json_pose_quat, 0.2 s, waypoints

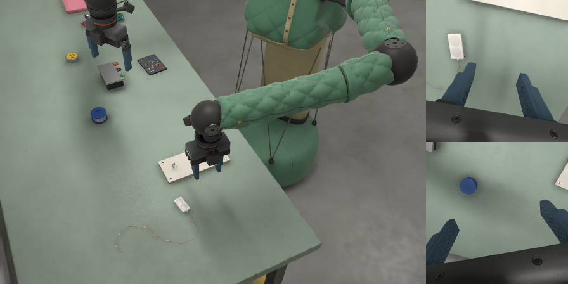R 844 -243 1089, 0 0 -100, 0 100 0, 110. L 932 135 914, -1 0 -100, -81 59 1, 56. Camera 1602 509 1876, -59 -32 -74, -50 87 3
{"right": {"position": [0.844, -0.243, 1.089], "rotation": [0.001, 0.000, -1.000, 0.001], "gripper": 0.110}, "left": {"position": [0.932, 0.135, 0.914], "rotation": [0.004, 0.454, -0.891, -0.002], "gripper": 0.056}}

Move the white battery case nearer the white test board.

{"left": {"position": [0.974, 0.105, 0.889], "rotation": [0.000, 0.512, -0.859, -0.001]}}
